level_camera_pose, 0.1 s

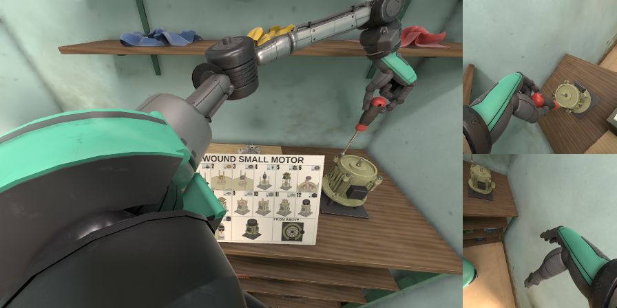R 420 106 -261, 0 100 0, 76 0 66, 96, tips 15 -12 123, 21 106 124, 4 106 125, -13 107 122, -28 104 102. L 397 192 437, 0 99 16, -92 -6 38, 14, tips 16 -26 124, 16 -66 125, 7 -45 63, -10 -43 56, -22 -42 51. Base. Head 57 39. Camera 586, 0 63 77, 100 1 0
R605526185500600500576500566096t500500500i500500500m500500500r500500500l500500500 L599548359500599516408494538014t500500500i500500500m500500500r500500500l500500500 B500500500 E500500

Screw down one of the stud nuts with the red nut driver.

L599547359501599516400501499000t504463484i506537482
